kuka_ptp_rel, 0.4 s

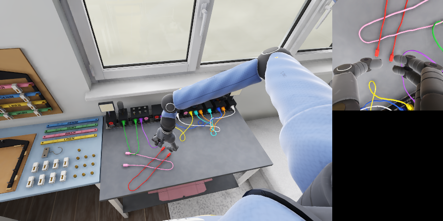R joints 76 38 -114 110 -57 -22 114, 598 -120 74, 3 3 -100, 72 69 4, 24, tips 0 -24 159, 15 23 160, -15 23 160. Torso joints 892. Base. Head -16 49. Camera 132 39 961, 63 -21 -75, -28 -96 4

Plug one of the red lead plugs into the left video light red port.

PTP_REL {A1 -1.15, A2 0.76, A3 -0.29, A4 1.09, A5 -1.66, A6 -0.98, A7 6.22}
GRIP(24.6)
